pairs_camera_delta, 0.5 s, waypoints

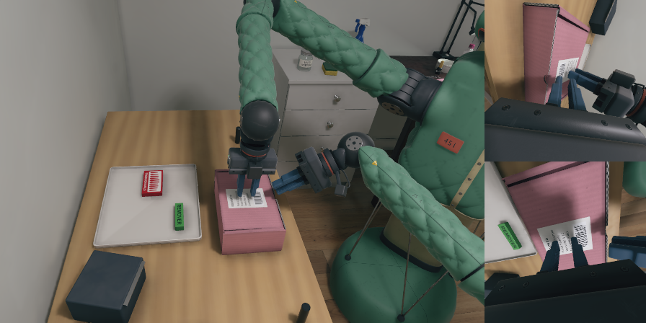R 11 75 876, -13 79 61, 98 1 19, 23. L 94 65 874, -87 44 21, -47 -65 -59, 13. Base. Camera 702, 8 -79 -61

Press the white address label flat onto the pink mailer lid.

R: position x=+19 y=+12 z=+12 rotation rx=-0.1 ry=-0.4 rz=+0.5 | L: position x=+46 y=-4 z=-12 rotation rx=+0.0 ry=+0.1 rz=+0.0 | base forward=+0 left=+0 turn_left=+0.0
